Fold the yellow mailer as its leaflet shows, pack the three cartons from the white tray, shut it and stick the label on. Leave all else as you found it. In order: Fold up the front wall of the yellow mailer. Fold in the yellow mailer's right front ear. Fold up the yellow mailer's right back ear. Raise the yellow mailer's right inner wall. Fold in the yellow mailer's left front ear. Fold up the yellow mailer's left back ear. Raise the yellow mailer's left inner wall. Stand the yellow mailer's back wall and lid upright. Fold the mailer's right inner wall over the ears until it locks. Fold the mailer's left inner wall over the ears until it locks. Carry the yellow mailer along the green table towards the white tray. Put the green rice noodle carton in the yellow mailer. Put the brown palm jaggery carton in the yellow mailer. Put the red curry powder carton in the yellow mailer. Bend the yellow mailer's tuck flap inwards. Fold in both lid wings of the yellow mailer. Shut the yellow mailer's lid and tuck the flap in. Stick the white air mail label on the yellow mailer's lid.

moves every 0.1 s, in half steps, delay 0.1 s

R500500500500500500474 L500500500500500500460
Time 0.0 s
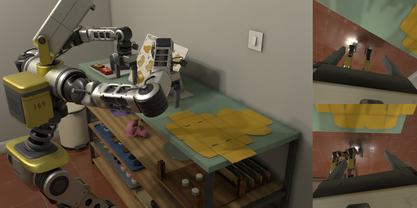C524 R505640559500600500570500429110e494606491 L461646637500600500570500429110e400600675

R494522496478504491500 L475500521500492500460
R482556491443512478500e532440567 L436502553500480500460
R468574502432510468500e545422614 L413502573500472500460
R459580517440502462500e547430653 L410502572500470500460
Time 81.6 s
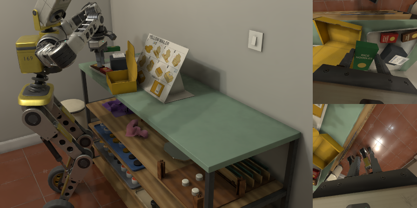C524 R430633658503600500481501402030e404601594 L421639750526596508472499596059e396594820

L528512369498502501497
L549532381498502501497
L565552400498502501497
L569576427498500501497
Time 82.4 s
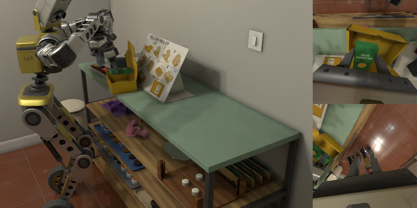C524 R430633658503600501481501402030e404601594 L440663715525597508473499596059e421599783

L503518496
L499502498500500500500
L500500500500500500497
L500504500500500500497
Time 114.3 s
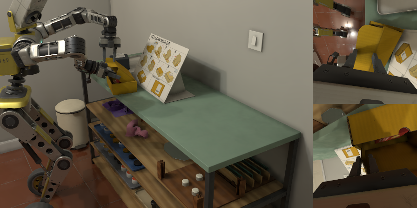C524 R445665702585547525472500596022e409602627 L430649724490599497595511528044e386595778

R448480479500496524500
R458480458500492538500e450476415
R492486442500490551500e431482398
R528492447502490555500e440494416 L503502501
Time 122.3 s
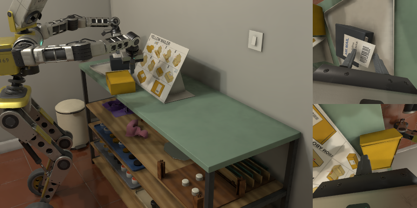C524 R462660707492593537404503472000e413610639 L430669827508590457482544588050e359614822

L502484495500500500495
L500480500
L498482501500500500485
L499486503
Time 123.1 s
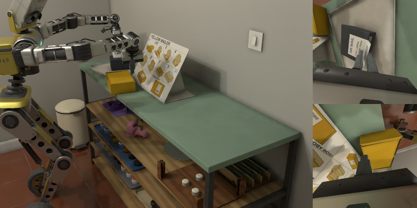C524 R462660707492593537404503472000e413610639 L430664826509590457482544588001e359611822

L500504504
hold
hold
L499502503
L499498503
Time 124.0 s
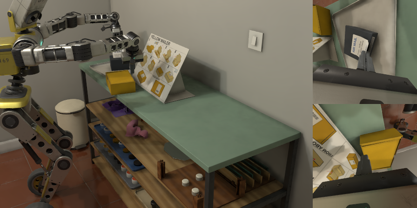C524 R462660707492593537404503472000e413610639 L430661825509590457482544588000e358610823

L504430485
L500422491
L488436475e484464503
L475460452
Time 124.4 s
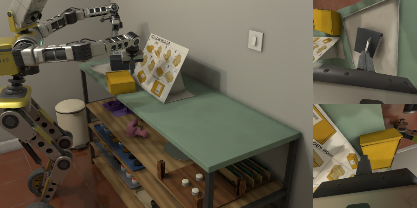C524 R462660707492593537404503472000e413610639 L431646821509590457482544588000e358604821

L469482435503488501500
L470496423504474500500
L472500414506464499500
L476496398507450497500
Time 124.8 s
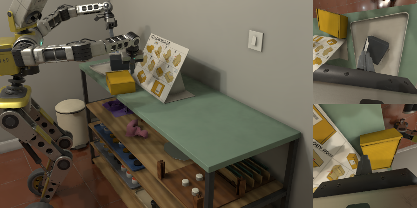C524 R462660707492593537404503472000e413610639 L424641806514591461471541587000e347599827

L482490384508440494500
L493486379505436491500e493462490
L504486378502436490500e519448475
L514490380499438489500e543442460
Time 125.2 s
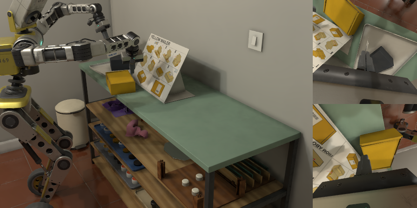C524 R462660707492593537404503472000e413610639 L422638781534591477438540568000e339594828

L524492382496438487500e559436443
L530496386494438483500e570434424
L534500391491440482500e575438406
L531504412491452482500
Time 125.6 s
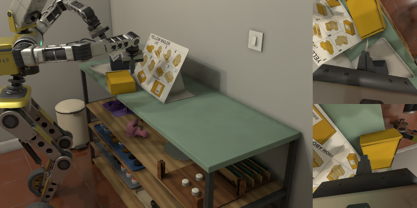C524 R462660707492593537404503472000e413610639 L427637755550586495420549534000e352580816

L523506438493466486500
L520508455492474488500
L520508457493476490500
L518508454496478491500e554538470
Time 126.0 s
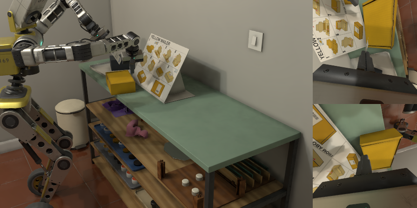C524 R462660707492593537404503472000e413610639 L433638742559580505420559511000e363573800

L514508456497484490500e577606499
L513510472496486491500e576652515
L514506487495484494500e555638505
L513506489497486493500e536596487
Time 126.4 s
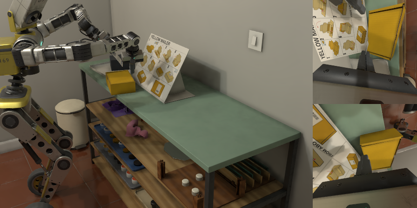C524 R462660707492593537404503472000e413610639 L436640733563577510423564499000e377592797

L512506483497488493500e527574478
L511508481497490493500e524570471
L511510481497490495500e521566465
Re499502498 L510508480497490495500e519560465
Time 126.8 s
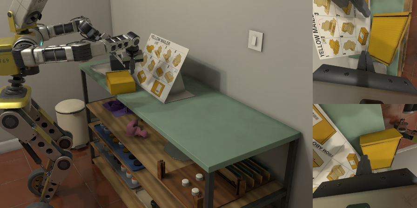C524 R462660707492593537404503472000e413610639 L438641730566574513426567491000e384611792

L510508480497490493500e513552467
L510512480498488492500e510546466
L516528468e511544457
L522542458498496496500e509540454
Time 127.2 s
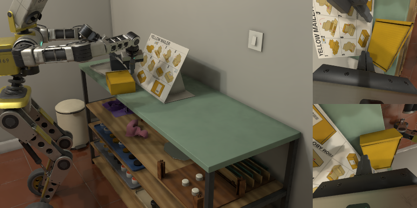C524 R462660707492593537404503472000e413610639 L440643726568572517430570483000e387623784

L516532473499498498500e504526471
L505510491e501510488
hold
hold
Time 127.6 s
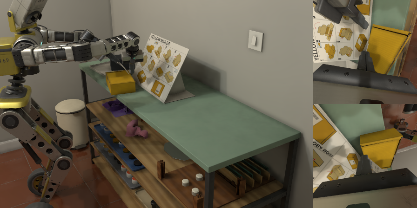C524 R462660707492593537404503472000e413610639 L443649720568571519432571482000e389629778

L503524501
L502546499e493536499
L495548498500498500500e491546495
R496502506 L484538494e490544494
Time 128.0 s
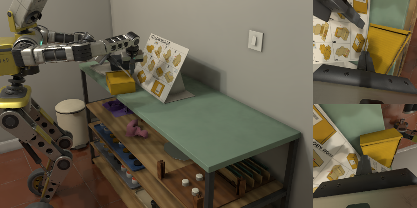C524 R462660707492593537404503472000e413610639 L443656720568571519432571482000e388632778

R479512539500502500500 L480536494e489542496
R462522574500504500500 L480536494e488540497
R458534575 L485534496e488534499
R464542559 L489528496e490528498
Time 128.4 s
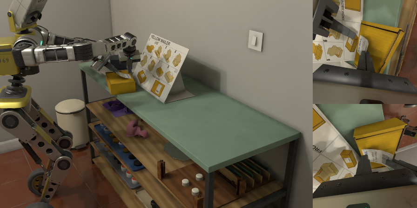C524 R457663718492593537404503474000e414611642 L439663719568571519432571481000e386642777

R479544535 L494518496
R493534514 L497506499500500500518
R497520504
hold
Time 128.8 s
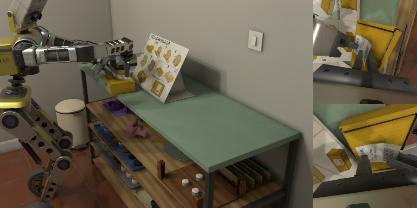C524 R453671724493593537404503474000e415614646 L438667719568571519432571481018e384645776

hold
R500508500
L498500501498504501500
L495500498496506502500
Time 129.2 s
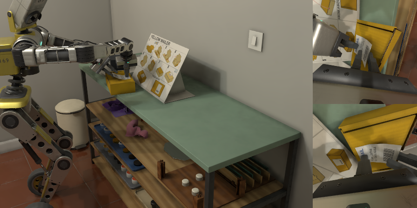C524 R453671724493593537403503474000e415614646 L438667719568571519432571481018e384645776

L480498494490512503500
L462492489487518504500
L435478485485524505500
R498504501496500500540 L415466485483526506500
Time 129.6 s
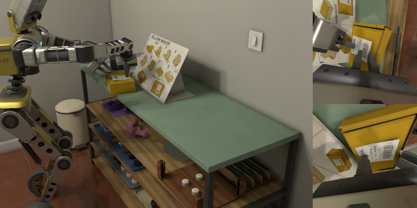C524 R453671724493593537404503474000e415614646 L431665717568573506428568484018e382647780

R490484498484500499540 L414458510481526507500
R479464492469500495540 L423456543481526507500
R452462483457502479540 L441458572483526506500e441500608
R432482473454504464540 L457462591483526506532e417492624
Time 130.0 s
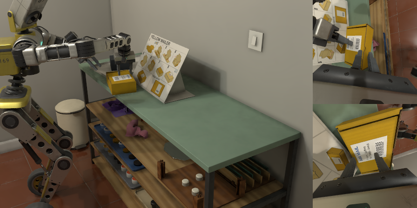C524 R449667723496598521404502474069e414609649 L414656722563575482423563490018e377650792

R447514477472504469529 L465462599485522505500e400486621
R473538491490502485513 L465462599488518503500
R494544496500500496500 L467462598495510503500
R499540498 L465462599
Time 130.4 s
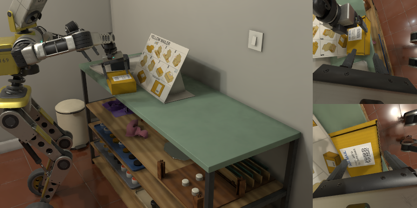C524 R440671720515599504405515474108e413600649 L406647743557574465420560496050e356646817

R498522501500500500500 L465464599
R496506500500500500484 L468468591
R488502497501500497500e497490495 L480478556
R479502492501500493477
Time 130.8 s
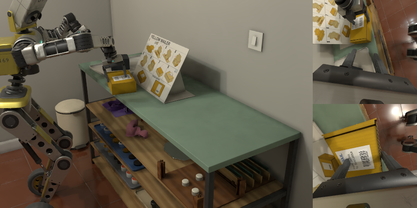C524 R439674719516599505405516474092e413602649 L398640763557574465420560496050e332637831

R472500491503500488500 L503500501
R472500491504500485474 L503502501500500500500
R475496494507500481500
R478498495507500481479
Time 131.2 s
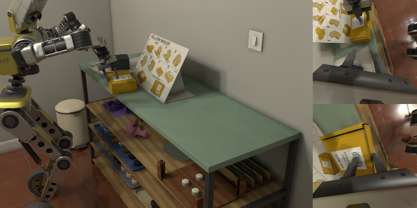C524 R433674718526596507407527475043e412599646 L398639764557574464420559496050e329636832

R489498496504500489500
R497498499501500497509
R500486500
R496468497
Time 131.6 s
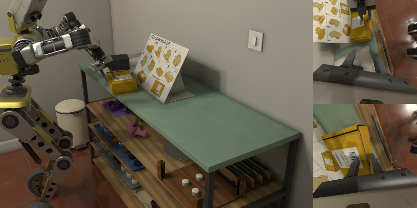C524 R431673717533594509409534476033e412597644 L398639764557574464420559496050e329636832

R490434485
R487408468500500500517
R488416443e469458435
R492438422e464470420
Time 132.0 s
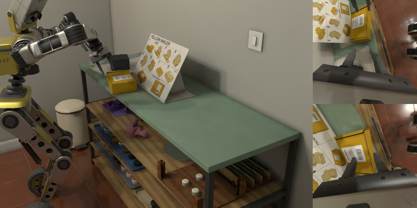C524 R429660714533594510409534476050e409591638 L398639764557574464420559496050e329636832

R493448412
R493448412
R493448412
R494452418
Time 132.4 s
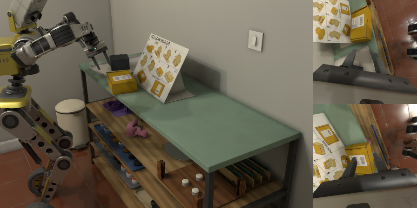C524 R427646693533594510409535476050e400587619 L398639764557574464420559496050e329636832

R496470449
R499490483
hold
hold
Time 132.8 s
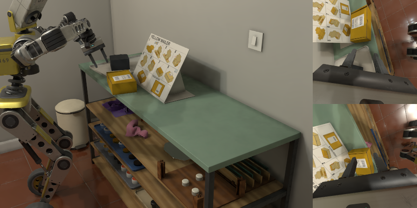C524 R427641684533594510409534475050e393588608 L398639764557574464420559496050e329636832

hold
hold
hold
hold
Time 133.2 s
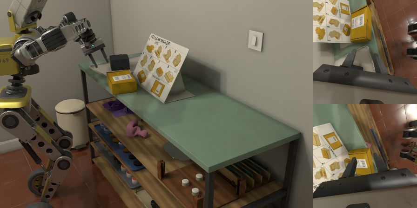C524 R427641684533594510409534475050e393588608 L398639764557574464420559496050e329636832

hold
hold
hold
hold
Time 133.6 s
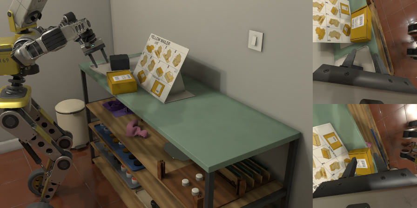C524 R427641684533594510409534476050e393588608 L398639764557574464420559496050e329636832

done
